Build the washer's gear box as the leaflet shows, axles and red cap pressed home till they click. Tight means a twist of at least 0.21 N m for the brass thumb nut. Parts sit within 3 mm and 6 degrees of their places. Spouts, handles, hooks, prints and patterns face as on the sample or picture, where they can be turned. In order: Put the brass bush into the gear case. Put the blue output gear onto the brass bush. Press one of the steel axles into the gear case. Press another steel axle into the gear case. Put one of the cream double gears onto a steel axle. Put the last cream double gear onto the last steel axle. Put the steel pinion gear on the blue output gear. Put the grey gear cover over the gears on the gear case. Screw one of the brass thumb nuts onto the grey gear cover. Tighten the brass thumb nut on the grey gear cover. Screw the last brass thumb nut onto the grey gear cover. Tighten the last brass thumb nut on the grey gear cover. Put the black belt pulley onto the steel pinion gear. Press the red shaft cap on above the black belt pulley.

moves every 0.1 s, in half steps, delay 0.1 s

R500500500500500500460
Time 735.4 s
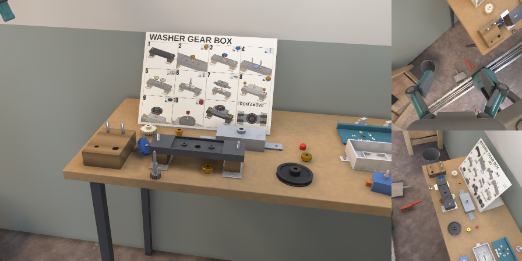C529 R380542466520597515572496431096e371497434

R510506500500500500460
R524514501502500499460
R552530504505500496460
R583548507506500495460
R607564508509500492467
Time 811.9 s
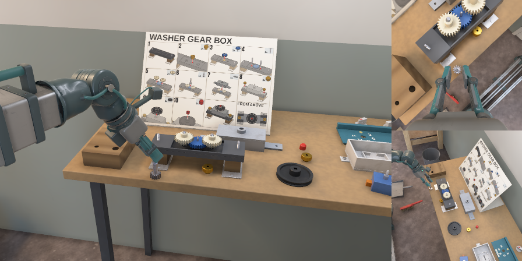C529 R475611422540585535565500424025e439562382

R508540507
hold
hold
hold
R500502500
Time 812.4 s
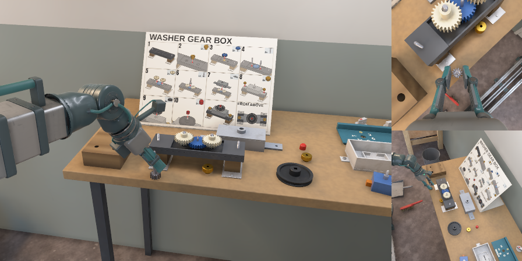C529 R477618423540585535565500424025e440568383

hold
hold
R500500500500500500475
hold
hold
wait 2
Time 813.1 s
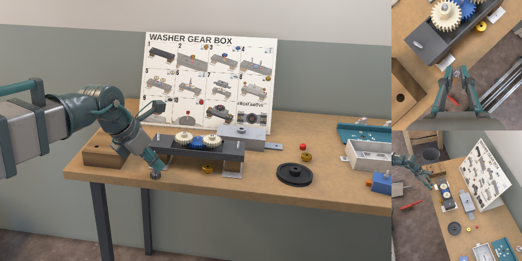C529 R477618423540585534565500424012e440568383

hold
hold
hold
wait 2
R500484500
R501464502
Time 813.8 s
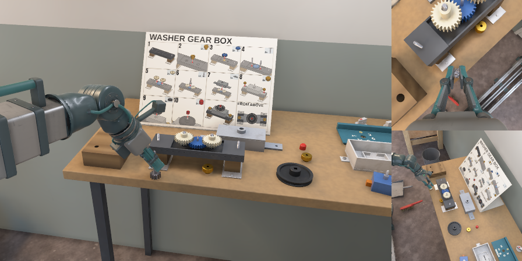C529 R477618423540585535565500424011e440568383

R505434503500504500500
R515410509498508501500
R532400520498516501500
R550404534498526501500
R570426549498536501500
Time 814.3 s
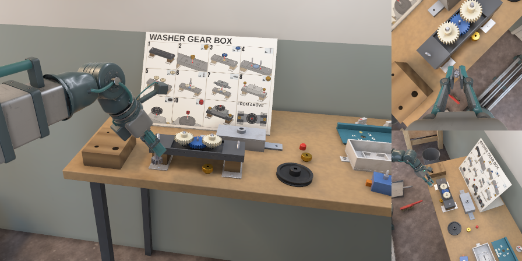C529 R479606425541585532562500421011e442558385

R584448556498542501500
R589466559499546498500
R588478558500544497500
R576490552500540497500
R561500541500532497500
